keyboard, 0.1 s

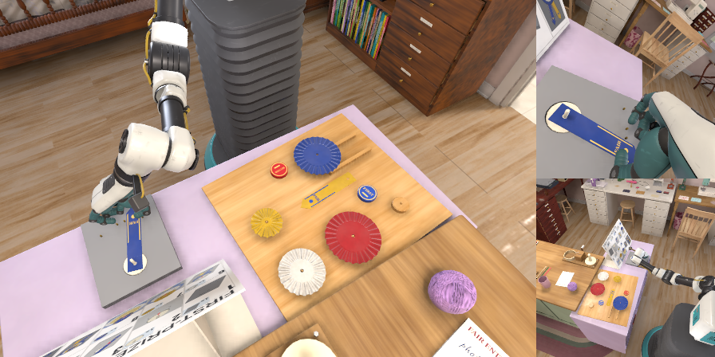R -325 639 314, 2 100 -5, -97 1 -25, 24, tips 16 20 106, 16 74 107, 6 43 74, -10 40 66, -21 40 60. Base. Camera 693, -2 84 55, 100 2 0

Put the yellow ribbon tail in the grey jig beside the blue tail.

> d5 r2 w1 q2 thumb 0 -1 0
